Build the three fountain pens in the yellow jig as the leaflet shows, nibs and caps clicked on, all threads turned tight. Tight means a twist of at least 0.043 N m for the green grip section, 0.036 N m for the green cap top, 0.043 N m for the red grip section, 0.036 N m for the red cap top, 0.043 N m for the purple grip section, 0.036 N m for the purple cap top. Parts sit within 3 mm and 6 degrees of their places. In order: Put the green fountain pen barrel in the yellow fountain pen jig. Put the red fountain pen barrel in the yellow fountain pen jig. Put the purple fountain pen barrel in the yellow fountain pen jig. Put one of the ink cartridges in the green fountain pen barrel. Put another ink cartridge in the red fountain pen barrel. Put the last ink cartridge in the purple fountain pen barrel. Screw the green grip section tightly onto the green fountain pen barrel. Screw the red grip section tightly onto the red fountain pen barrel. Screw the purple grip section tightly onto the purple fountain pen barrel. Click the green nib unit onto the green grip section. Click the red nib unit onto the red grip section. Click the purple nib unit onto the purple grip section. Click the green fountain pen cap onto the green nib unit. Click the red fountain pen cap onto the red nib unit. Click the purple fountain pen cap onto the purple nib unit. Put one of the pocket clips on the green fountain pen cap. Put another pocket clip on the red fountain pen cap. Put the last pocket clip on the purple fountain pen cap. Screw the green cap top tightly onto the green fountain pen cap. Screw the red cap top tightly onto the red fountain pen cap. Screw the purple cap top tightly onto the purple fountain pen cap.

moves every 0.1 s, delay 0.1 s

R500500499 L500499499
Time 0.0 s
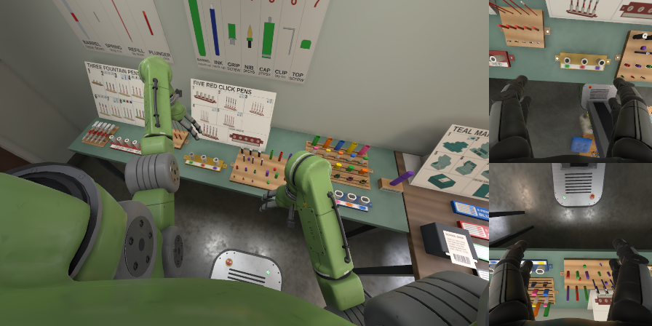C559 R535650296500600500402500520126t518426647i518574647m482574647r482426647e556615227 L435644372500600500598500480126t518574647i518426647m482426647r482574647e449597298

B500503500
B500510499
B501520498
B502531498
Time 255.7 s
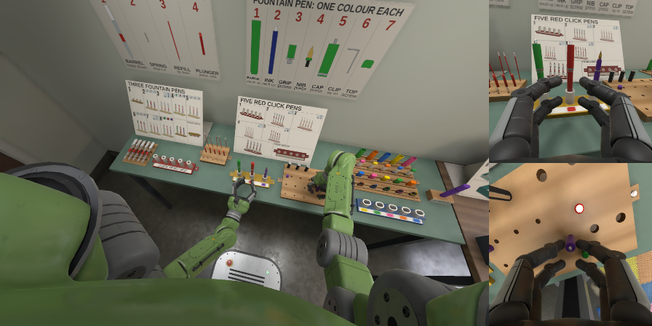C559 R586703335500600500583500445013t519486647i518516647m482514647r482485646e562631262 L504695340534502594594500466025t518520647i518479646m482480646r482521647e442645238

Rt500501499i500498499m500499499r500501499
R500498499t500504498i500493497m500495498r500504498
R500497499t500508496i500489495m500491496r500509496
R500495500t500510496i500487495m500489496r500510496
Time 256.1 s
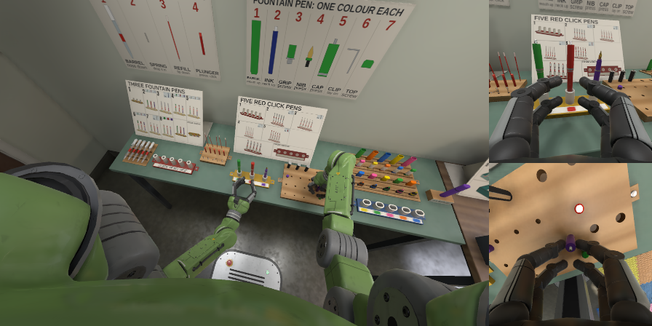C559 R586703335500600500583500445012t519487647i518514647m482511646r482488645e562631262 L504695340534502594594500466025t518520647i518479646m482480646r482521647e442645238

R500494499
R499494499i500487495r500506498
R499495499
R500496500
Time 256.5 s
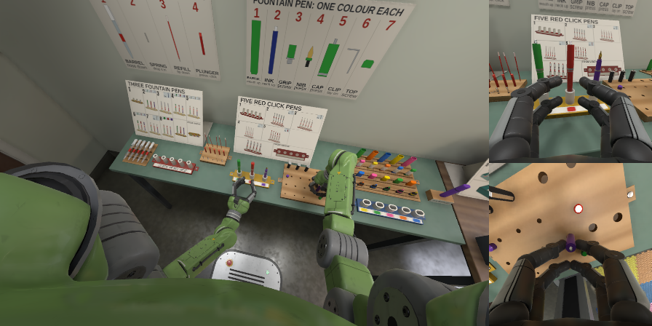C559 R586701335500600500583500445010t519488646i518514646m482505644r482493644e562630262 L504695340534502594594500466025t518520647i518479646m482480646r482521647e442645238

hold
hold
hold
R497492499
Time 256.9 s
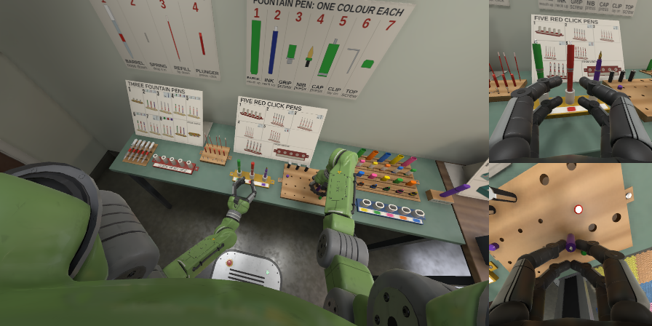C559 R586700335500600500583500445010t519488646i518514646m482506644r482493644e562630262 L504695340534502594594500466025t518520647i518479646m482480646r482521647e442645238

R493484500
R483478503
R472475506
R461474509e490490503 Le500501500
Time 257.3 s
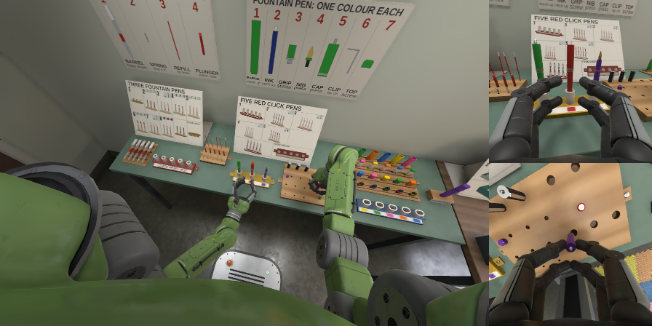C559 R581693336500600500583500445010t519488646i518514646m482506644r482493644e560628262 L504695340534502594594500466025t518520647i518479646m482480646r482521647e441645238

R453475511
R450476511
R450476511500500501500
R450477511
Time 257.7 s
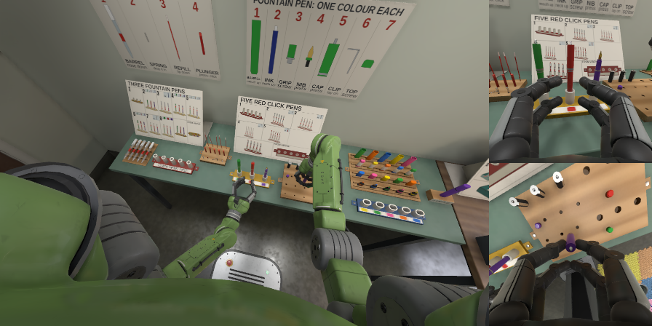C559 R562682341501600500583499445010t519488646i518514646m482506644r482493644e555624264 L504695340534502594594500466025t518520647i518479646m482480646r482521647e442645238

R450477511
R450477511
R451476511
R455479510
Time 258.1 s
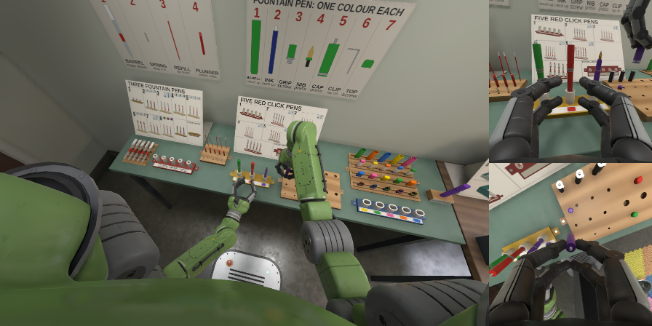C559 R540673345501600500583500445010t519488646i518514646m482506644r482493644e548620270 L504695340534502594594500466025t518520647i518479646m482480646r482521647e442645238

R460483509
R469489506
R479494504
R490499501
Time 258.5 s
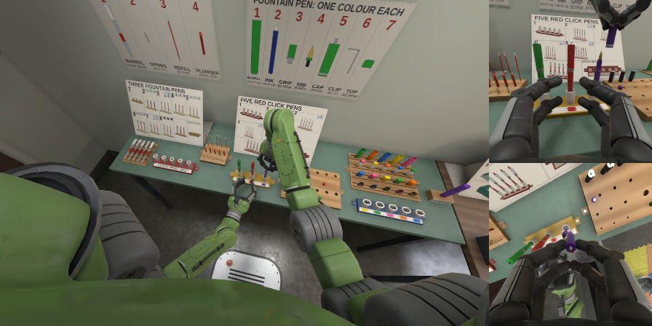C559 R524667349501600500583500445010t519488646i518514646m482506644r482493644e543616275 L504695340534502594594500466025t518520647i518479646m482480646r482521647e442645238

R498501500
hold
hold
hold
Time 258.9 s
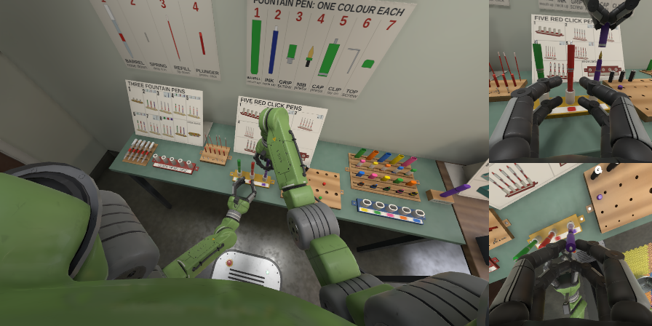C559 R523667349500600500583500444010t519488646i518514646m482506644r482493644e542617275 L504695340534502594594500466025t518520647i518479646m482480646r482521647e442645238

R500500499
hold
R500501499
R501504499
R501509499
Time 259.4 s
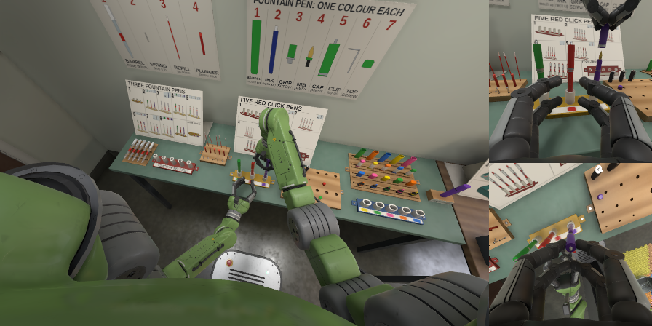C559 R523668349500600500583500445010t519488646i518514646m482506644r482493644e543617275 L504695340534502594594500466025t518520647i518479646m482480646r482521647e442645238

R501512499
R500515499
R500517499
R500516499
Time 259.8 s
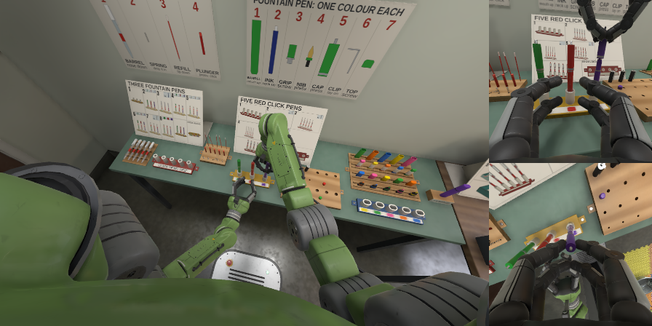C559 R523674349500600500583500445010t519488646i518514646m482506644r482493644e543619275 L504695340534502594594500466025t518520647i518479646m482480646r482521647e442645238

R500513499
R501508499
hold
hold
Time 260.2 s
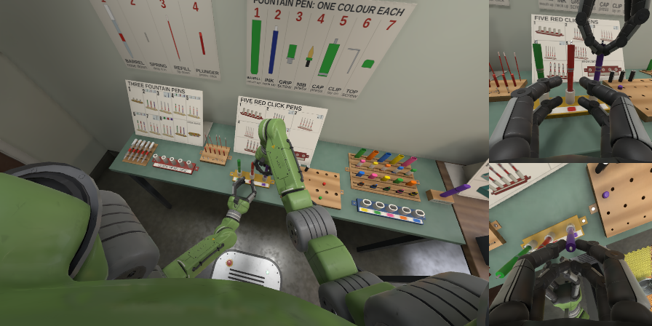C559 R523679349500600500583500445010t519488646i518514646m482506644r482493644e543621275 L504695340534502594594500466025t518520647i518479646m482480646r482521647e442645238

R500499498
Rt500512495i500482492m500490495r500510495
R500500499t500523488i500467481m500476484r500524485
Rt500533478i500455466m500463470r500537471
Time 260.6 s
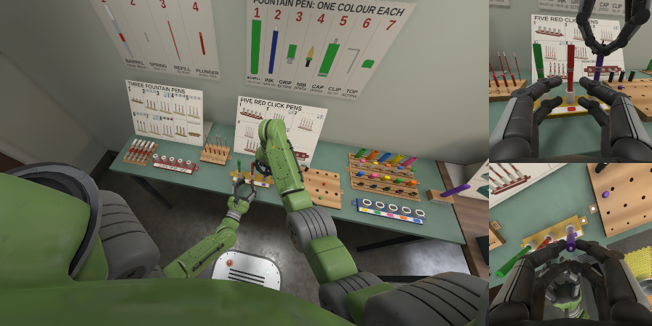C559 R523678349500600500583500445009t519488646i518513646m482505644r482494644e543621274 L504695340534502594594500466025t518520647i518479646m482480646r482521647e442645238

Rt500533478i500455466
R500500499i500455466m500463471r500537472
R500503499i500454466
R500506499
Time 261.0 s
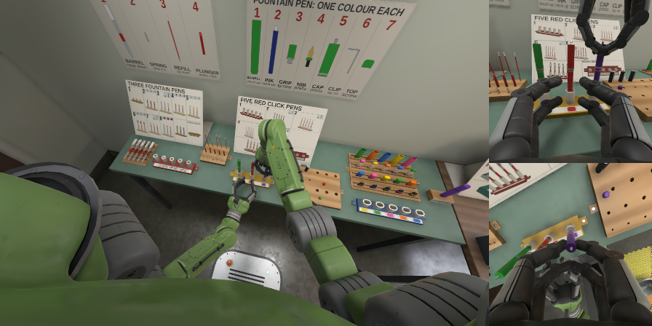C559 R523679349500600500583500445007t519490645i518513646m482504643r482495643e543622275 L504695340534502594594500466025t518520647i518479646m482480646r482521647e442645238

R501507499
R501509498
hold
hold
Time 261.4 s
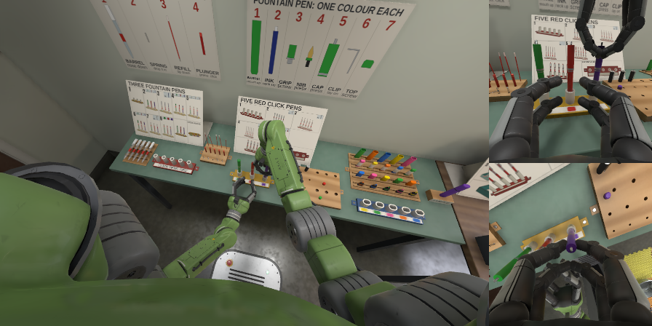C559 R523680350500600501583501444007t519490645i518513645m482504643r482495643e543622275 L504695341534502594594500466025t518520647i518479646m482480646r482521647e442645239

R501504497
R501500497
R501497498
R501494499
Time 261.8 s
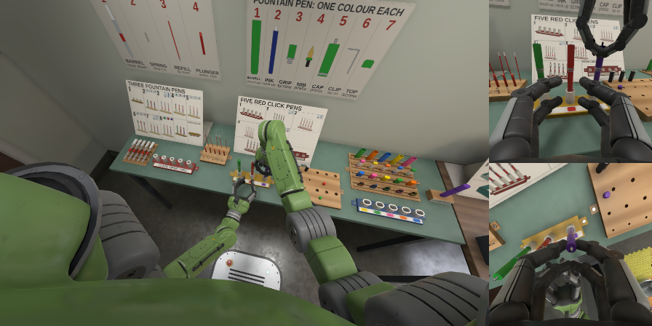C559 R523679349500600500583500445007t519490645i518513646m482504643r482495643e543622275 L504695340534502594594500466025t518520647i518479646m482480646r482521647e442645238

R500494499
R500496498
hold
hold
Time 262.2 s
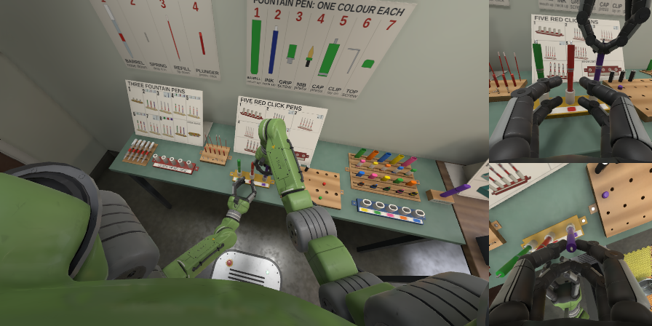C559 R523678349500600500583500444007t519490645i518513646m482504643r482495643e543621275 L504695340534502594594500466025t518520647i518479646m482480646r482521647e442645238

hold
R500501500 L500494498
R500502499 L499488496
R500503498 L498486495
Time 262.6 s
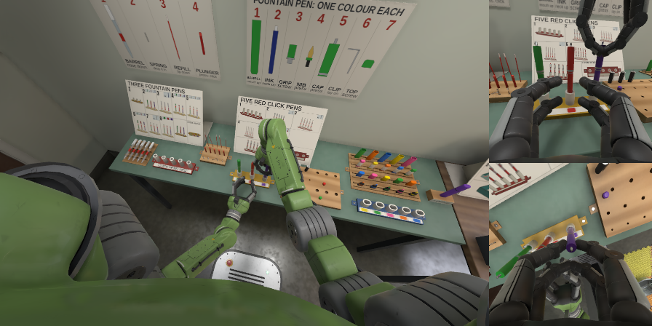C559 R523679349500600500583500445007t519490645i518513646m482504643r482495643e543621275 L504692339534502594594500466025t518520647i518479646m482480646r482521647e440644236

R500503498t500525486i500462476m500471480r500529480 L499485495
R500501499500499500500t500509497i500486495m500489495r500511495 L499486495
Rt500499500i500500501m500500501r500500501 L499487496
R501500499500499500500i500501500m500501500r500499500 L500492498
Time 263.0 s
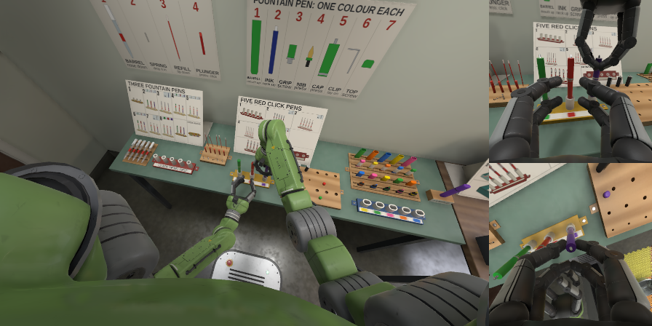C559 R523679349500600500584500445009t519489646i518514646m482505644r482494643e543622275 L503687338534502594594500466025t518520647i518479646m482480646r482521647e437643234

Rt500499499i500501499m500501499r500499499
Rt500499499i500502499m500501499r500499499
R501499499t500496500i500504500m500506500r500494500
R500493499t500494501i500505501m500509502r500492502 L500499498
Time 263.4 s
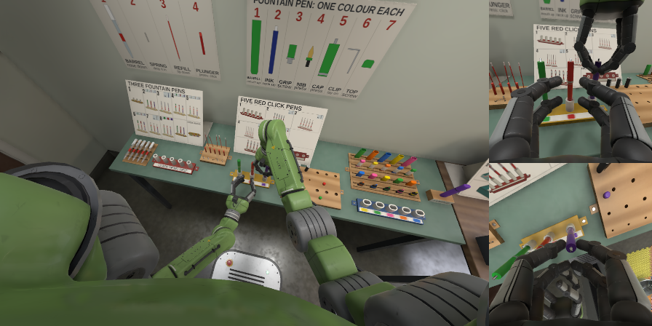C559 R523679349500600500584500446014t519486645i518516646m482507643r482492643e543622275 L503686338534502594594500466025t518520647i518479646m482480646r482521647e436642234

R500485499i500503501m500509503r500491503
R503476498i500501500m500507502
R507472497r500496501
R513478496m500503501
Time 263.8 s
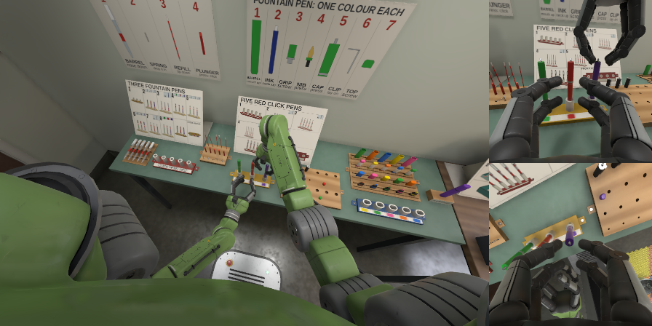C559 R524671349500600500584500446023t519481646i518520646m482518646r482482646e543619274 L503686338534502594594500466025t518520647i518479646m482480646r482521647e436642233

R518488495
R513495497
hold
Rr500499500
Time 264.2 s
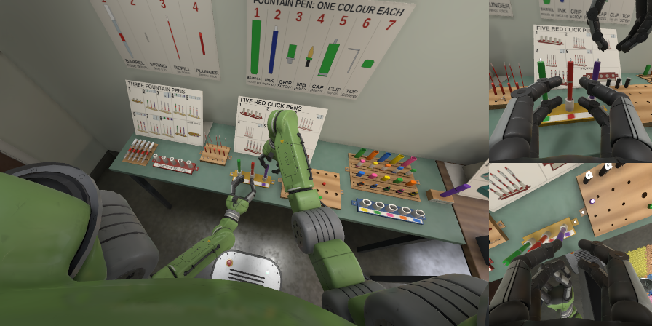C559 R529668348500600500584500446023t519481646i518520646m482519647r482481646e545618274 L503686338534502594594500466025t518520647i518479646m482480646r482521647e436642234

hold
Rr500499501
Rt499492503i500508503m500508502r500492503
Rt499475505i500525505m500526504r500475505
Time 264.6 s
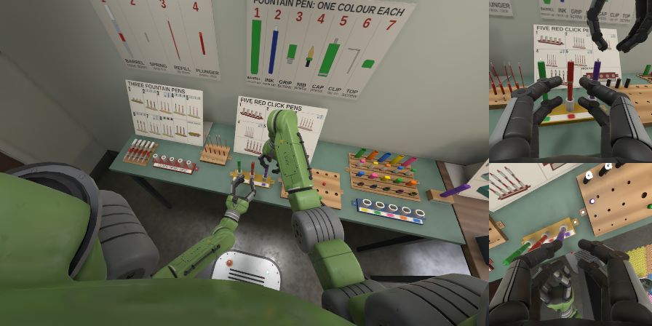C559 R529668348500600500584500446024t519480647i518520646m482520647r482480647e545618273 L503686338534502594594500466025t518520647i518479646m482480646r482521647e436642233

Rt500458502i500542502m500543502r500458502
Rt500460498i500544497m500544497r500456497
Rt500471495i500530495m500530495r500469495
Ri500515496r500485496
